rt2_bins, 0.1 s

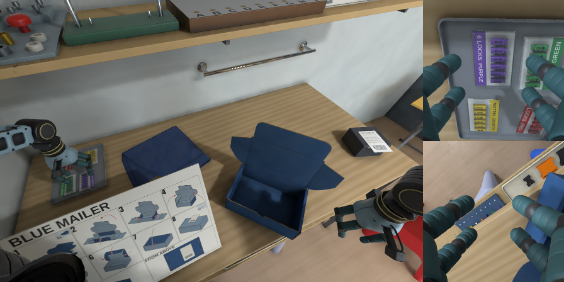R 360 -301 976, 0 0 -100, 1 100 0, 35, tips 19 -25 131, 19 25 131, -19 26 131, -19 -25 131. L 368 578 899, 0 -1 -100, -62 79 -1, 60, tips 19 38 131, 19 -38 131, -19 -38 131, -19 38 131. Base. Camera 128 20 1496, 64 15 -75, 24 -97 0

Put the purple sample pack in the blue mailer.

0 128 128 128 128 128 128 177 128 128 128 128 128 128 128 128 128 128 128 128 128 128 128 128 128 128 117 128 128 128 128 128 128 128 128 128 128 128 128 128 128 128
